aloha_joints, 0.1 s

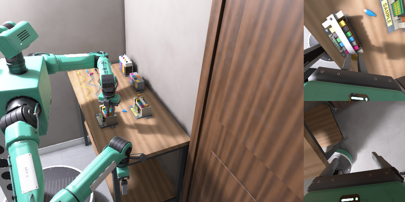R joints 26 72 -28 123 -105 98 -140, 440 -405 32, 0 0 -100, 0 -100 0, 110. L joints 79 23 -81 117 83 -99 153, 448 23 87, 0 0 -100, 87 -49 0, 20. Torso joints 550. Base. Camera 353 -1123 961, 23 79 -57, 97 -26 3
[1.383, 0.409, -1.413, 2.043, 1.447, -1.721, 2.668, 0.18, 0.447, 1.249, -0.487, 2.144, -1.827, 1.710, -2.440, 1.00, 0.550, 0.000, 0.000, 0.000]

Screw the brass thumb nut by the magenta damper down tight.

[1.404, 0.413, -1.433, 2.045, 1.460, -1.701, 2.235, 0.00, 0.447, 1.249, -0.487, 2.144, -1.826, 1.710, -2.441, 1.00, 0.550, 0.000, 0.000, 0.000]
